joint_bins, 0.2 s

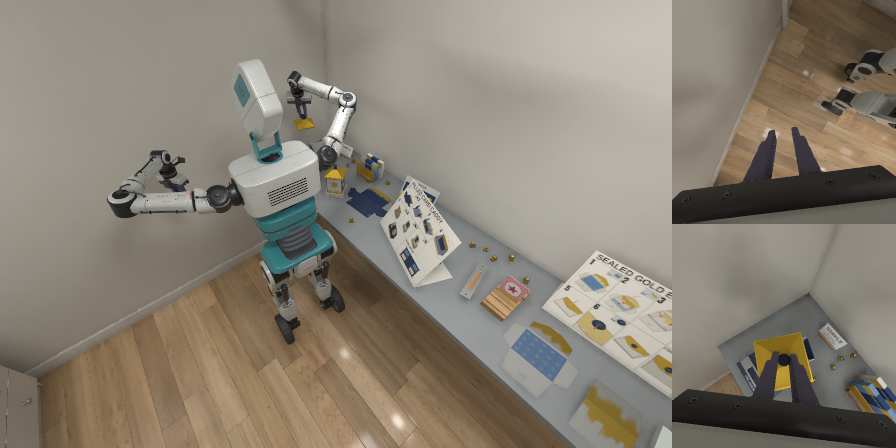R joints 130 52 -112 86 -90 92 66, 560 -399 1169, 35 -25 -90, -60 -80 -1, 20. L joints 124 72 -121 110 100 -88 -15, 407 372 998, 0 -1 -100, -77 -63 0, 29. Torso joints 383. Base. Camera -889 291 1909, 59 -36 -72, -55 -84 -3

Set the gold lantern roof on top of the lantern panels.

125 143 126 148 121 122 133 24 128 128 128 128 128 128 128 57 128 128 128 128
